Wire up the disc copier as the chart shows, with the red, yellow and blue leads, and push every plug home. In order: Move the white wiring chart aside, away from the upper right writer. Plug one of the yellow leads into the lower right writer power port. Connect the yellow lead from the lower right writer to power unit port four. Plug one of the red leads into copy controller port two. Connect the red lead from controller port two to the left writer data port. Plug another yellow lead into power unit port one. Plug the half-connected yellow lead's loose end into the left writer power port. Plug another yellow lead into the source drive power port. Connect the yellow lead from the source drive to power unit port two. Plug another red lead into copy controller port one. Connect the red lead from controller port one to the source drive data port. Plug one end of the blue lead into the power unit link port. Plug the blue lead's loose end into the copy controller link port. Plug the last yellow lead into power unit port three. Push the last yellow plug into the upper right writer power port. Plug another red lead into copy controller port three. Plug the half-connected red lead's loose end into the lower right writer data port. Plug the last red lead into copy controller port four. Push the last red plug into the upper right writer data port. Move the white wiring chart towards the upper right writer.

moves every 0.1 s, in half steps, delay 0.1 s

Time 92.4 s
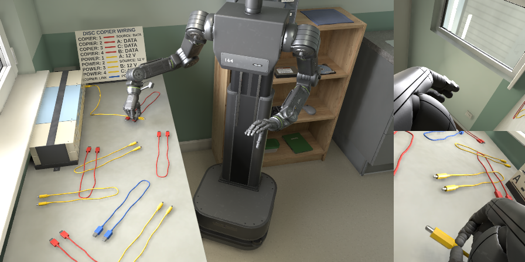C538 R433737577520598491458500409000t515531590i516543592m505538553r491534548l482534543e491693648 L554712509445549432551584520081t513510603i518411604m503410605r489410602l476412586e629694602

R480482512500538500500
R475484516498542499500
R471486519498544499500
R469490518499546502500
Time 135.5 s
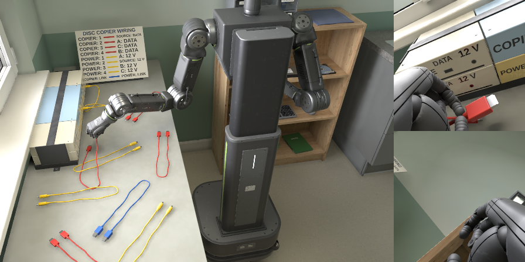C538 R566712657459549577454416529012t514522590i514557591m505536562r492533556l482533550e622694550 L395729540478596519586510551000t513469590i516457592m506462552r491464547l481465543e483709585

L497484558489458505500
L497486558489458505500
L495486558489458505500
L495488558488458505500
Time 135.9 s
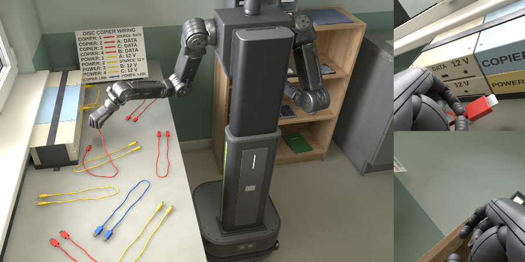C538 R566712657459549577454416529012t514522590i514557591m505536562r492533556l482533550e622694550 L394726550471596506569516571000t513469591i516457592m506462552r491464547l481465543e483705604

L493490558488458505500
L493490560488458505500
L491492559489458505500
L488494561489458505500
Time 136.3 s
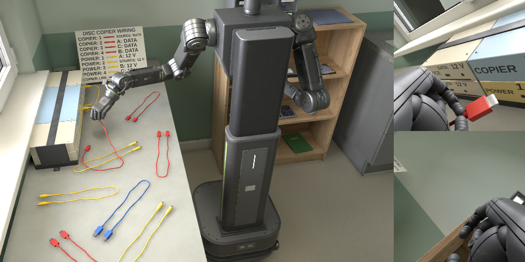C538 R566712657459549577454416529012t514522590i514557591m505536562r492533556l482533550e622694550 L393724560468594491547524585000t513469591i516457592m506462552r491464547l481465543e481693623

L486496561489460505500
L485496559488460505500
L483498557487458507500
L481502552487458507500
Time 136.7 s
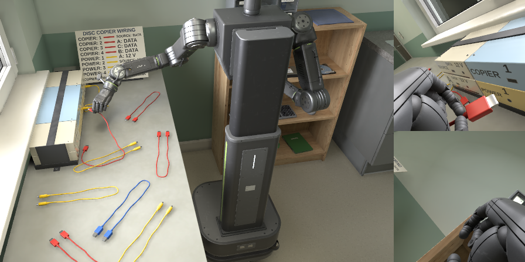C538 R566712657459549577454416529012t514522590i514557591m505536562r492533556l482533550e622694550 L390723571470592477522530593000t513469591i516457592m506462552r491464547l481465543e479684632

L476510546489458507500
L472516540489458507500
L474518526491464505500e432484474
L479516512494474503500e440478480
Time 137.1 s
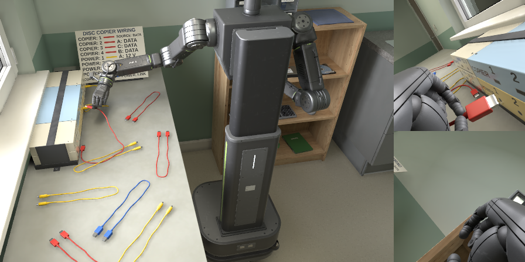C538 R566712657459549577454416529012t514522590i514557591m505536562r492533556l482533550e622694550 L386725580474589462496538592000t513469590i516457592m506462552r491464547l481465543e471684628

L488510505498486502500e461482490
hold
hold
L502498498
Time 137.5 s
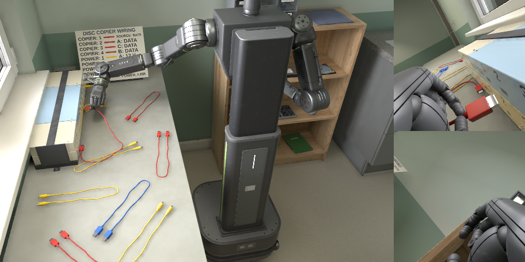C538 R566712657459549577454416529012t514522590i514557591m505536562r492533556l482533550e622694550 L383727581478587456484541590000t513469590i516457592m506462552r491464547l481465543e463681626

Lt503486492i503513490
L502498498502500500500t502491495i502509494r500500499
L502498500508496501500e491484507
L500498502516490501500e481468512
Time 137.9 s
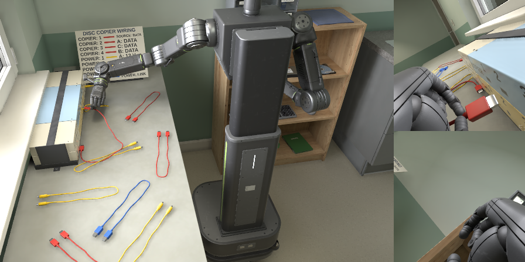C538 R566712657459549577454416529012t514522590i514557591m505536562r492533556l482533550e622694550 L383727581478587457484541590000t513469591i516457592m506462552r491464547l481465542e463681626

L500496502524486500500
L498496502528482501500
L498496502530482501500e467452509
L496496500532482501500e463444509
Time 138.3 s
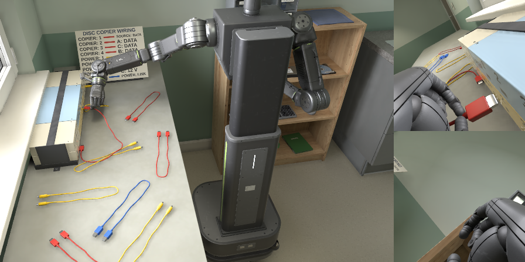C538 R566712657459549577454416529012t514522590i514557591m505536562r492533556l482533550e622694550 L383727582480592466477529593000t513469591i516457592m506462552r491464546l481465542e459675628

L498496500530484501500
L500496500524486500500
L500496500514490501500
L500498498506496501500
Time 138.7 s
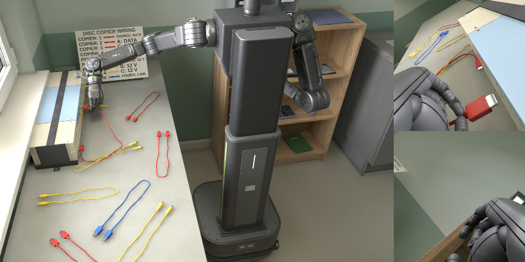C538 R566712657459549577454416529012t514522590i514557591m505536562r492533556l482533550e622694550 L382727583482597482467512594000t513469591i516457592m506462552r491464546l481465542e453667629

hold
hold
hold
L500498500
L496498500
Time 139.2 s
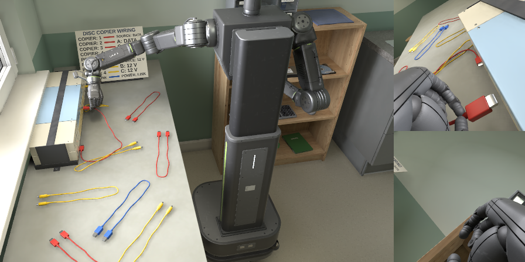C538 R566712657459549577454416529012t514522590i514557591m505536562r492533556l482533550e622694550 L382727583483597484465509593000t513469591i516457592m506462552r491464546l481465542e452666628

L494498499
L494498497
L494498497
L494498497
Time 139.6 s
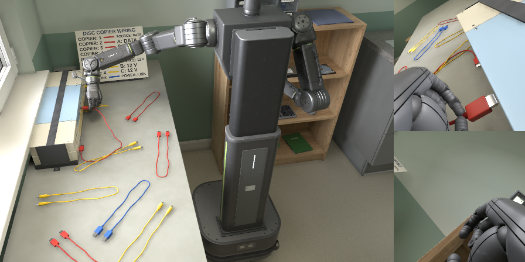C538 R566712657459549577454416529012t514522590i514557591m505536562r492533556l482533550e622694550 L380727583483597484465509593000t513469591i516457592m506462552r491464546l481465542e451666627

L494498497
L492498495t503490495
Lt503488494i502511492
Lt504487493i503513491
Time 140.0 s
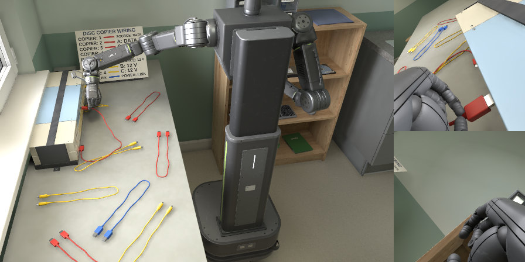C538 R566712657459549577454416529012t514522590i514557591m505536562r492533556l482533550e622694550 L380727583483597484465509593000t512469591i516457592m506462552r491464546l481465542e450666626

Lt504485491i503514489
Lt504483490i503516488
Lt505482489i504517486
L496498498
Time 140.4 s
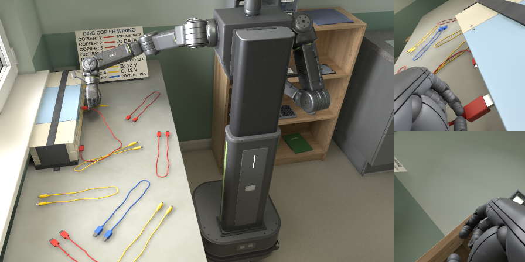C538 R566712657459549577454416529012t514522590i514557591m505536562r492533556l482533550e622694550 L379727583483597484465509593000t512469591i516457592m506462552r491464546l481465542e450666626

L500498498t505482488
L504498498
L508498499
L512498501
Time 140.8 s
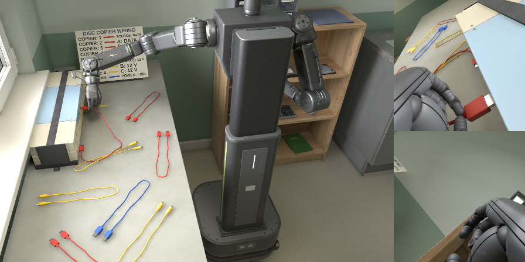C538 R566712657459549577454416529012t514522590i514557591m505536562r492533556l482533550e622694550 L380727583482597484465509593000t512469591i516457592m506462552r491464546l481465542e451666627

Lt505484490i504516488
L508496501t504489494i503512492
Lt503491495i502509493
hold
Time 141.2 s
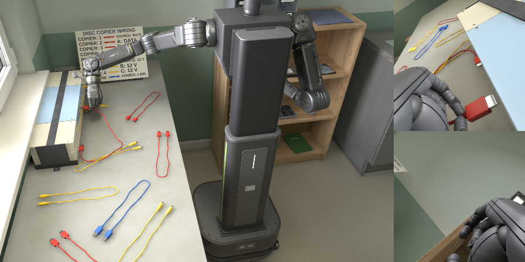C538 R566712657459549577454416529012t514522590i514557591m505536562r492533556l482533550e622694550 L381727583482597484465509593000t512469591i516457592m506462552r491464546l481465542e452666628

hold
L500500496
L499502494
L499500494
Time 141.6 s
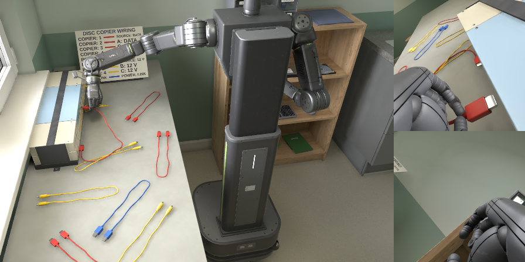C538 R566712657459549577454416529012t514522590i514557591m505536562r492533556l482533550e622694550 L381727583483597484465509593000t512469591i516457592m506462552r491464546l481465542e452666628

L499500494
L498498496
L498498498
L496498498e492492495
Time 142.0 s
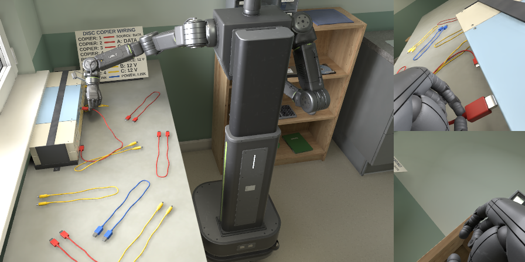C538 R566712657459549577454416529012t514522590i514557591m505536562r492533556l482533550e622694550 L380728582483597484465509593000t512469591i516457592m506462552r491464546l481465542e451667627

L494498497
L494498497
L494498497t503489494i502511492
L494498497t504487493i503513491
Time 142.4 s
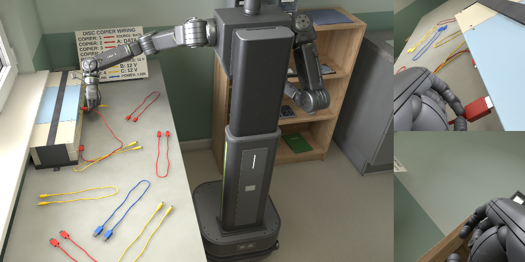C538 R566712657459549577454416529012t514522590i514557591m505536562r492533556l482533550e622694550 L379728582483597484465509593000t512469591i516457592m506462552r491464546l481465542e450666626

Lt504486492i503514490
Lt505484490i504516488
Lt505483489i504517486
Lt505482489i504518486
hold
L500498498
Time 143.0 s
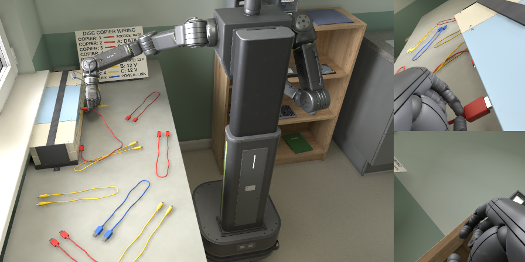C538 R566712657459549577454416529012t514522590i514557591m505536562r492533556l482533550e622694550 L379728582482597484465509593000t512468591i516457592m506462552r491464546l481465542e450666626

L504498498
L508498501
L512500501
L512498501t505484489i504516487
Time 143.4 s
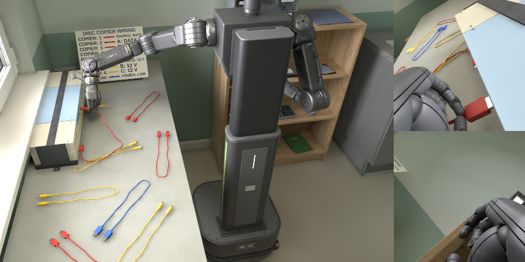C538 R566712657459549577454416529012t514522590i514557591m505536562r492533556l482533550e622694550 L379728582482597484465509593000t512468591i516457593m506462552r491464546l481465542e450666626

Lt504489493i503512491
Lt503491495i502510493
hold
hold
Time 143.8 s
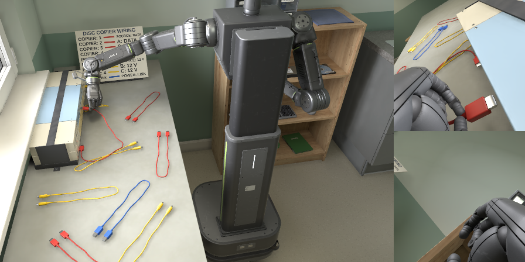C538 R566712657459549577454416529012t514522590i514557591m505536562r492533556l482533550e622694550 L381728582482597484465509593000t512469591i516457592m506462552r491464546l481465542e451666627

L500500496
L500502496
L500502496
L500500498
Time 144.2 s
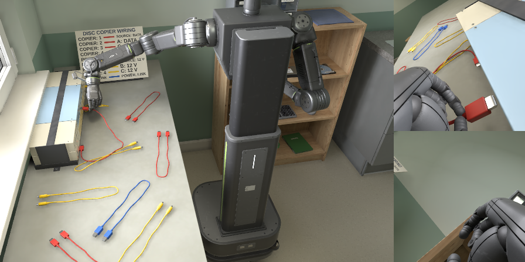C538 R566712657459549577454416529012t514522590i514557591m505536562r492533556l482533550e622694550 L380728582483597484465509593000t512469591i516457592m506462552r491464546l481465542e451666627

L498498498
L496498498
L496498496
L496498498
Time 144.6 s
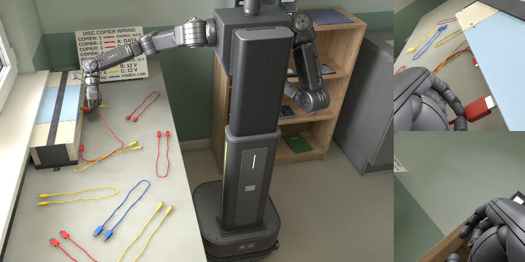C538 R566712657459549577454416529012t514522590i514557591m505536562r492533556l482533550e622694550 L380728582483597484465509593000t512469591i516457592m506462552r491464546l481465542e451666626

L494498497
L492496497t503489494i502511492
Lt504487493i503513491
Lt504486491i503514489
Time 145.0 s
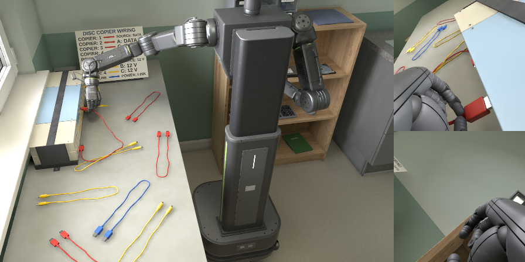C538 R566712657459549577454416529012t514522590i514557591m505536562r492533556l482533550e622694550 L379728582483597484465509593000t512469591i516457593m506462552r491464546l481465542e450666625

Lt505484490i504516487
Lt505483489i504517486
Lt505482488i504518485
hold
L500498498
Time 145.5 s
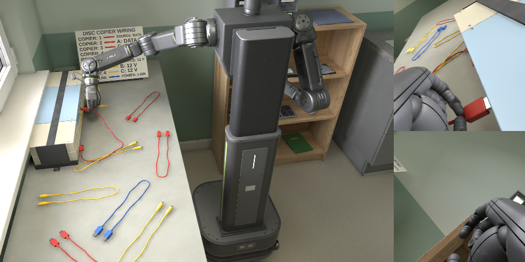C538 R566712657459549577454416529012t514522590i514557591m505536562r492533556l482533550e622694550 L379728582483597484465509593000t512468591i516457593m506462552r491464546l481465542e450666625

L504500500t504485491i503515488r500500501
L508500501t504488493i503512491m500501501l501500501
L512498501t503492496i502509494m500501502r500501502l501501502
Lt503495497i501506496m500501503r500501502l501501502
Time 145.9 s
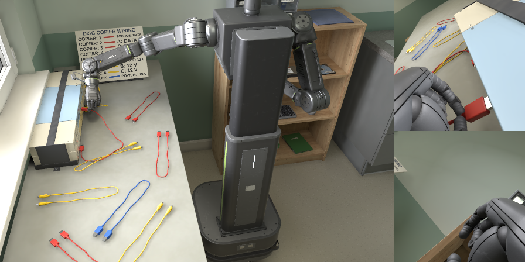C538 R566712657459549577454416529012t514522590i514557591m505536562r492533556l482533550e622694550 L379729582482597484465509593000t512468591i516457593m506462553r492464547l481465543e450667626

Lm500500503r500501503l501501502
Lt503494497i502507495r500500501
Lt503493496
Lt503492496i502508495m500500499r500500499l500500499
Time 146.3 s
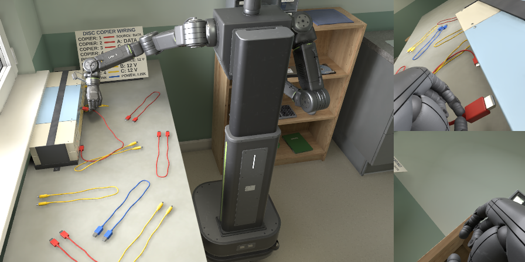C538 R566712657459549577454416529012t514522590i514557591m505536562r492533556l482533550e622694550 L380728582482597484465509593000t512469591i516457592m506463556r492465550l482466545e451666627

L504498498t503491495i502509494l500499499
L512498501m500500498r500499498
L522498504
L530498505
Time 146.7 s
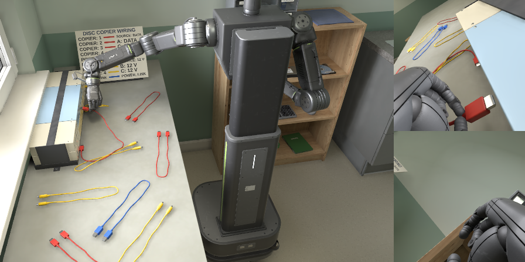C538 R566712657459549577454416529012t514522590i514557591m505536562r492533556l482533550e622694550 L381728582483597484465509593000t512469591i516457592m506463555r492465549l482465544e452666627

L532498505t503490495m500499499r500500499l500500499
L528498503
L522498502e513494515
hold
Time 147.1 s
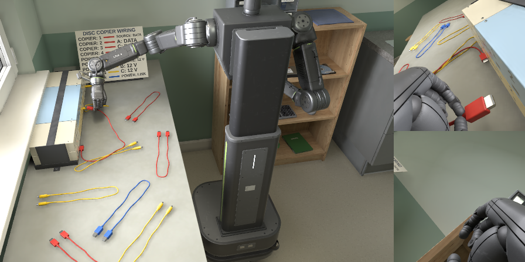C538 R566712657459549577454416529012t514522590i514557591m505536562r492533556l482533550e622694550 L386728583482597484465509593000t512469591i516457592m506462553r492464548l482465543e456667631

hold
hold
L494498497500498498500
L486498497502496496500
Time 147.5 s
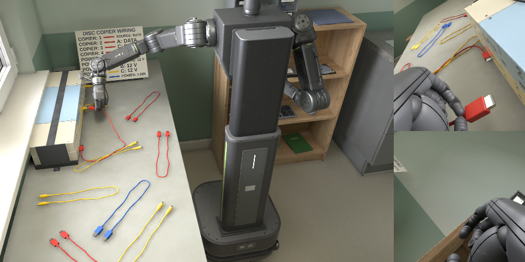C538 R566712657459549577454416529012t514522590i514557591m505536562r492533556l482533550e622694550 L387728583483597484465509593000t512469591i516457592m506462553r492464547l482465543e457666632

L482496494503496494500
L480496496503496492500e466486477
L480496496503496492500e464480475
L480496496503496494500e464480475
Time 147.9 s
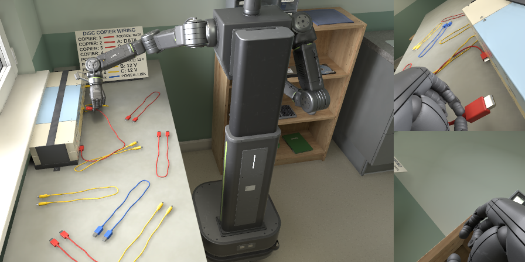C538 R566712657459549577454416529012t514522590i514557591m505536562r492533556l482533550e622694550 L384728583486598485463509593000t512469591i516457592m506462553r492464547l482465543e452665629

L484496495e474482482
L488498497e481488486
L492498497e487490491
L494498497e491490493
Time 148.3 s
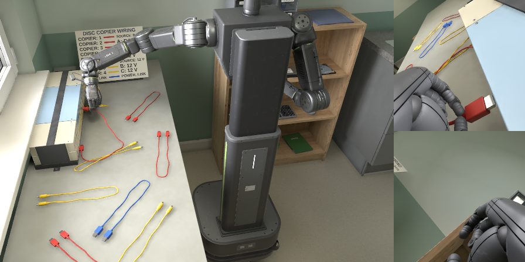C538 R566712657459549577454416529012t514522590i514557591m505536562r492533556l482533550e622694550 L381728582489598485462510592000t512469591i516457592m506462553r492464547l482465543e447662625

L494498497502500500500
L494496497
hold
Lt503489494i502511492
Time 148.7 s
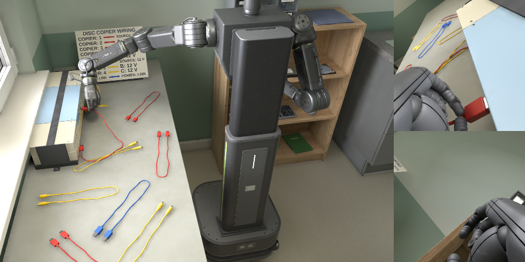C538 R566712657459549577454416529012t514522590i514557591m505536562r492533556l482533550e622694550 L380728582490598486462509592000t512469591i516457592m506462553r492464547l482465543e445661624

Lt504487493i503513491
Lt504485491i503514489
Lt504484490i503515488
Lt505482488i504517486
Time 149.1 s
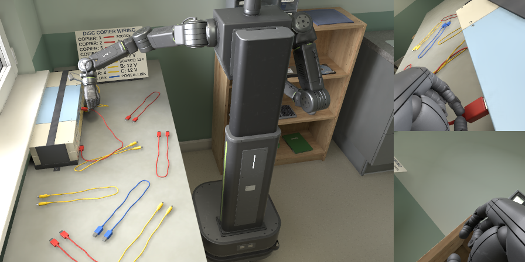C538 R566712657459549577454416529012t514522590i514557591m505536562r492533556l482533550e622694550 L379728582490598486462509592000t512469591i516457592m506462553r492464547l482465543e445660623

L498494500
L498490500
L498488500
L496486500
L496486498
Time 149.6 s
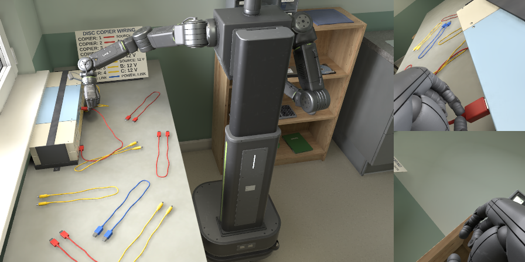C538 R566712657459549577454416529012t514522590i514557591m505536562r492533556l482533550e622694550 L379727582489598486462509592000t512468591i516457592m506462553r492464547l482465543e445660624

L496488498t505484490i504516488
L494492497t504486491i503514489
L490494497t504488493i503512491m500501501r500500501l500500501
L488496495497500506500
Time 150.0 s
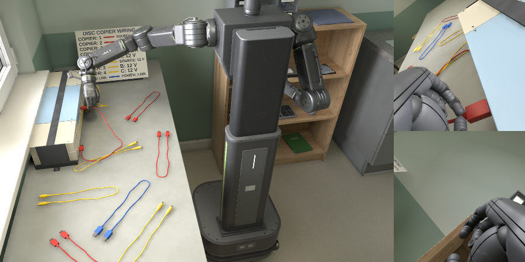C538 R566712657459549577454416529012t514522590i514557591m505536562r492533556l482533550e622694550 L379725583490598486462509592000t512469591i516457592m506462553r492464547l482465543e445659624

L488498495497500510500t505487492i503513490
L488500497497500512500
L486500497499500514500t506486492i503515489
L484502495499500514500
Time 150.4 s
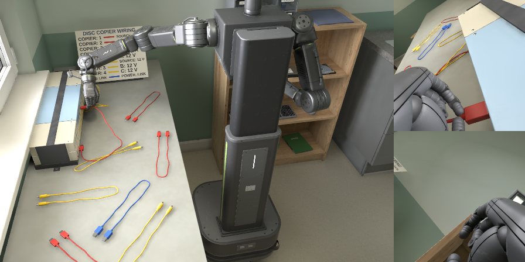C538 R567712657459549577454416529012t514522590i514557591m505536562r492533556l482533550e622694550 L378725582485598485461508592000t510468590i516457592m506463554r492464548l482465544e445660624

L482502494497500514500t507485491i504516488
hold
L488498497t507484490i504517487r500500499
hold
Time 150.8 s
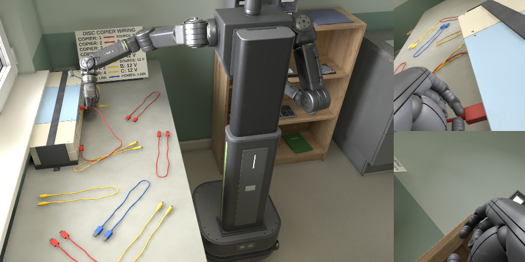C538 R567712657459549577454416529012t514522590i514557591m505536562r492533556l482533550e622694550 L377725582478596483460507591000t510468591i516457593m506463554r492464548l482465544e447661626

Lt507483489i504518486m500499499l500500499
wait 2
L496498498t506489493i503511491m499500501r500500501l501500501
L504498498500500500500t505501498i500498497m499500503r500502503l501502503
L506500499t505509501i499488499m500501505r500501504l501502506
